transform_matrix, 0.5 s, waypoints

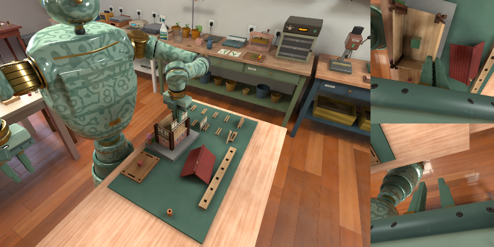R 374 -360 277, -1 0 -100, 24 -97 0, 24. L 404 165 173, -1 2 -100, 99 15 -1, 3. Base. Camera 894 -297 710, -53 55 -64, 72 70 1
right matrix: 0.970 0.243 -0.010 0.374 0.243 -0.970 0.001 -0.360 -0.009 -0.004 -1.000 0.277; gripper: 0.024
left matrix: -0.152 0.988 -0.011 0.404 0.988 0.152 0.020 0.165 0.022 -0.008 -1.000 0.173; gripper: 0.003
base: 0.000 0.000 0.000

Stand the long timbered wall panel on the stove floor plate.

left matrix: -0.152 0.988 -0.012 0.404 0.988 0.152 0.021 0.165 0.022 -0.008 -1.000 0.162; gripper: 0.000
